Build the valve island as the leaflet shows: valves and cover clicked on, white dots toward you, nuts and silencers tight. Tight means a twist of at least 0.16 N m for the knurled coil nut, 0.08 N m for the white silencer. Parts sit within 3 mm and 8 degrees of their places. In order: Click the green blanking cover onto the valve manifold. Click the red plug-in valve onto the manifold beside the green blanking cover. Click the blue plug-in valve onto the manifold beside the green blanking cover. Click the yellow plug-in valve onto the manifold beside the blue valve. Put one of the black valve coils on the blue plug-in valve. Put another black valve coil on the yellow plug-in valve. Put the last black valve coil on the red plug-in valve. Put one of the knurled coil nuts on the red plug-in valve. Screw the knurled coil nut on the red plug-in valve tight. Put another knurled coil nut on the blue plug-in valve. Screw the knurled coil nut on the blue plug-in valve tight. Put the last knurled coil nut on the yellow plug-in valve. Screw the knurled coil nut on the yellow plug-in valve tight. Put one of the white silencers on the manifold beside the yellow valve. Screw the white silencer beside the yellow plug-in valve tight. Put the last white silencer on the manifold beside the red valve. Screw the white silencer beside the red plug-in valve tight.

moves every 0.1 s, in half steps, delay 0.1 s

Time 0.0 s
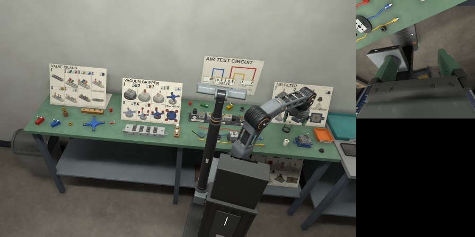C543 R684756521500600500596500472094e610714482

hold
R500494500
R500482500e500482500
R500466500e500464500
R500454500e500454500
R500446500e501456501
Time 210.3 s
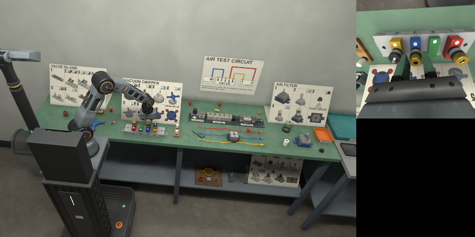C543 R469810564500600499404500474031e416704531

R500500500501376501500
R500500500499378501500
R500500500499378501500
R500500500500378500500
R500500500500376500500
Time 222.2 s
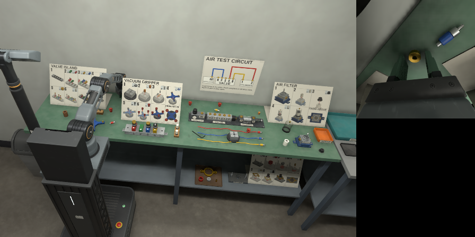C543 R415831656505600505580499439033e396744580

hold
hold
hold
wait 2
R500476500
R500448500501498501500
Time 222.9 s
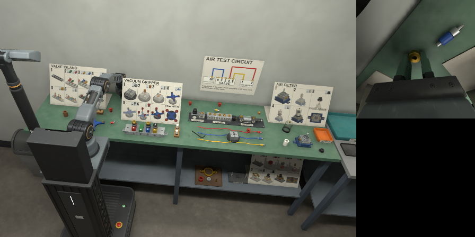C543 R415830656505600505580499439024e396743579

R500414500501492501500
R500394500500486500500
R500382500500484500500
R499380499500484500500
R499380496500484500500
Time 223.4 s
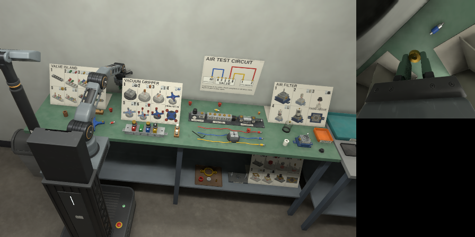C543 R415803656503600506586500449024e395730573

R494384491497484500500
R482392476497486500500
R468406456500486500500
R453432431500484500500
R446460413500484500500
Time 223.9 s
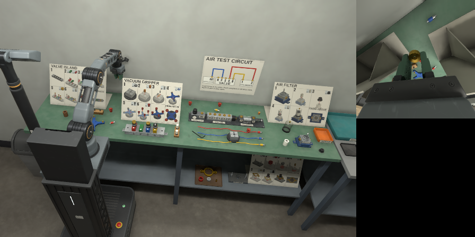C543 R409777647503600507592500461024e391715562

R461484399499484501500
R485496389499484501500
R521500390499484501500
R547500396500486500500
R568502403500486500500
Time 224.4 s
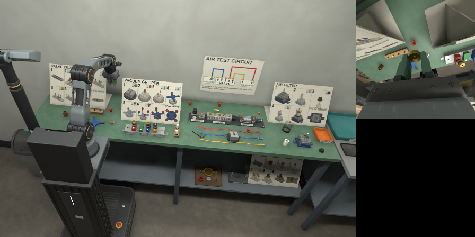C543 R408775620501600507597501475024e388698539

R578502411497484500500
R586502416497484500500
R590502421499486499500
R593502424499488499500
R596500427499492499500
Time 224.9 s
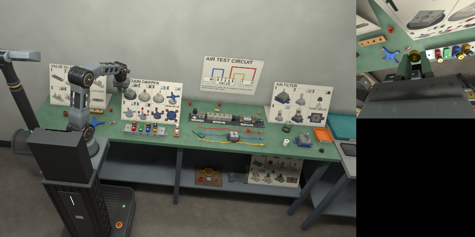C543 R430775598500600507599501488024e391695526

R597502428
R599502427
R597502428
R597502428
R599502429
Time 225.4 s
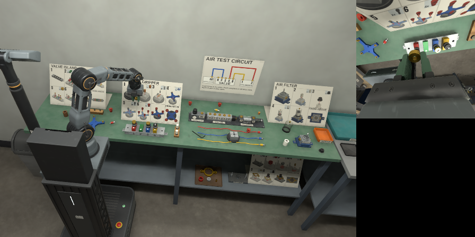C543 R454775580500600507599501490024e396695523

R597506428
R594520431
R589540433
R572568447
R551592464
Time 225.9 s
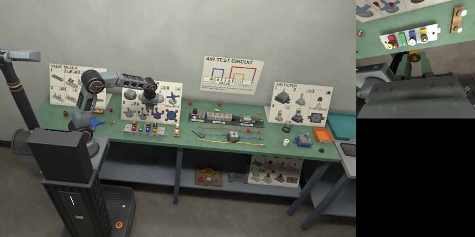C543 R477782563500600507599501490024e409699523

R529592481
R514578492
R503554497
R500534500
R500514500
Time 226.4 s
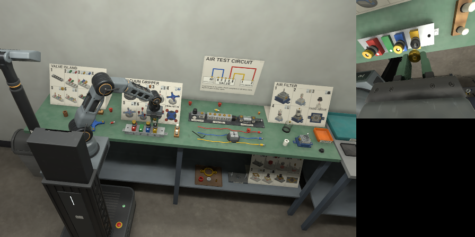C543 R480800560500600506599501489024e417703526

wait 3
R500500500
hold
hold
R501508501
R500518503
R501522504
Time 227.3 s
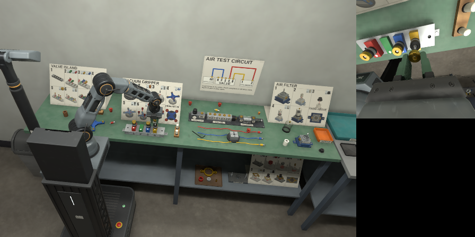C543 R481802561500600506599501489024e418704527

R501522501
R501522501
R500522500
R500516500
R500510500
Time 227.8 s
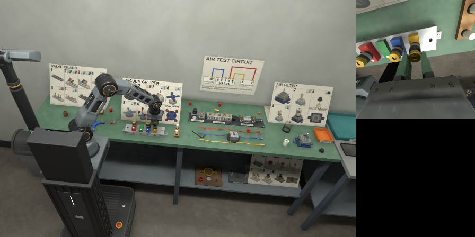C543 R481808561500600506599500489024e421706528

R499510499
R499512499499506499500
R496512501499546499500
R493506504500590500500
R493506507501614501500
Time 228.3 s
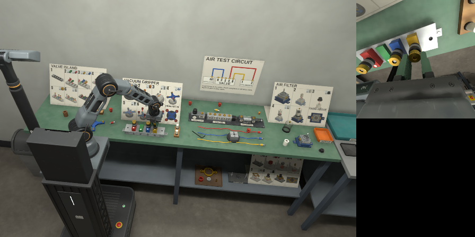C543 R480809561503600506591499459024e420706528

R493504507501610501500
R497504506500572500500
hold
hold
hold
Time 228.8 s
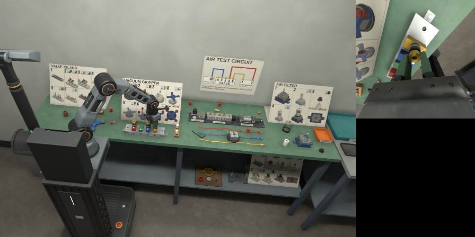C543 R479809562506600503558499419024e419705529

R500500500
hold
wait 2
R501500501500500500515
R501500501500500500507
hold
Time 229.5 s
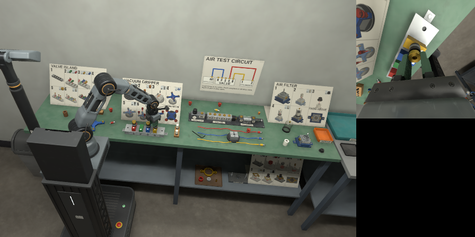C543 R479809562506600503558499419029e419705529

hold
R499502504499500504500
R506502509494500508500
R513502510493484510500
R510502507494438506500
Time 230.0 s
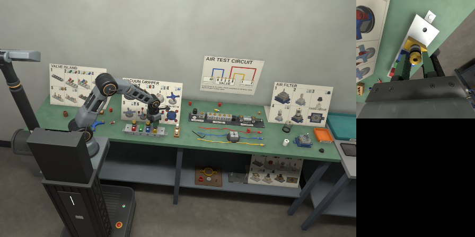C543 R481809563501600500562500421031e421707531

R503500503499398501500
R500500500500382500500
R501500499500380500500
R501500499500380500500
R500500500500380500500
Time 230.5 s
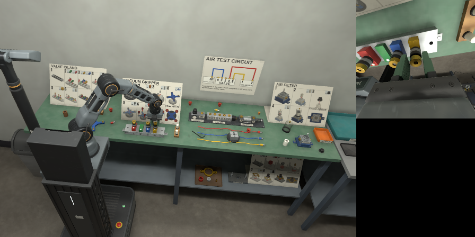C543 R481809563500600500600500510031e422708531

R500500500500380500500
R500500500499378499500
R500500500499378499500
R499500501500380500500
R500500500500380500500
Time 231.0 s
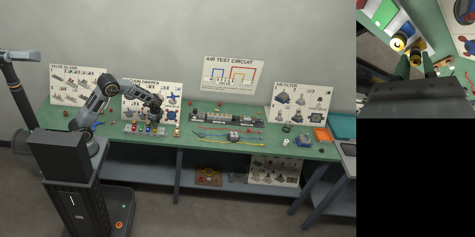C543 R481809564500600500537500593031e422708531

R500500500500398500483
R499500499500442500500
R500500500
hold
hold
